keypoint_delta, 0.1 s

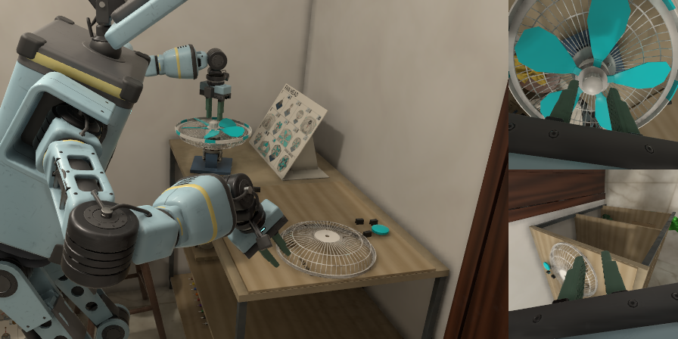R 92 580 964, 53 80 29, -68 60 -42, 23. L -110 551 1872, 0 100 0, 81 0 -58, 40. Base. Camera 754, 3 37 93, 100 -7 0

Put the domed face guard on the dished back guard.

R500500500 L500490500500500500500500500 B500500500
